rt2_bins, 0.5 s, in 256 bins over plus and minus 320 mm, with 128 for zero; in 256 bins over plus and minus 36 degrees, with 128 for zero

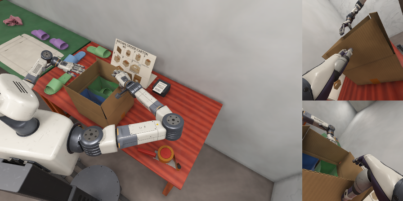R 554 -171 332, 40 41 -82, 58 59 57, 96, tips 14 -14 122, 21 105 125, 4 106 126, -13 106 122, -28 103 103. L 623 177 239, -1 -36 -93, 4 93 -36, 29, tips 56 -104 75, 27 -143 97, 4 -153 103, -17 -142 101, -40 -123 85. Base. Camera -180 -479 1200, 58 6 -81, 15 -99 3

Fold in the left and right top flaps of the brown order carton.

0 136 146 120 116 139 128 15 129 129 128 128 128 128 128 128 128 128 128 128 128 128 128 121 112 123 139 127 127 175 128 128 128 128 128 128 128 128 128 128 128 128 128 128 128 128 128 128
